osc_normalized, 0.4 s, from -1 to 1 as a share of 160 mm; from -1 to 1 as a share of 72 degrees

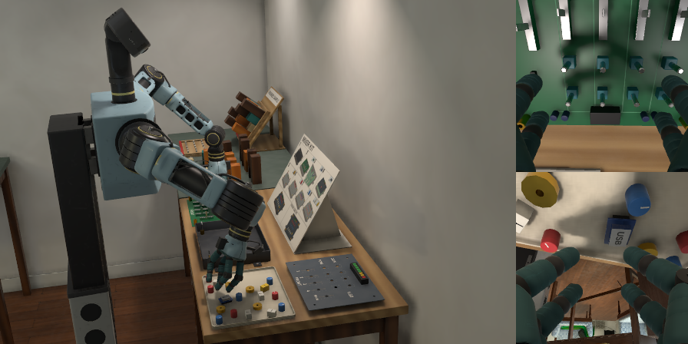R 240 -190 60, -46 -13 -88, 26 -97 0, 35, tips 19 -26 131, 19 25 131, -19 25 131, -19 -26 131. L 374 433 67, 0 0 -100, 9 100 -1, 98, tips 19 57 131, 19 -57 131, -19 -57 131, -19 57 131. Base. Camera -16 -1632 902, 24 91 -34, 96 -27 -4

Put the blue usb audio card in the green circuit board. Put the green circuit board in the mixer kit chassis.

[0.000, -0.065, -0.027, 0.002, -0.001, -0.051, 0.37, 0.000, 0.000, 0.000, 0.000, 0.000, 0.000, 0.000, 0.000, 0.000, 0.000, 0.000, 0.000, -0.001, -0.003, 0.002, 0.000, 0.000, 0.000, -0.76, 0.000, 0.000, 0.000, 0.000, 0.000, 0.000, 0.000, 0.000, 0.000, 0.000, 0.000, 0.000, 0.000, 0.000, 0.000]
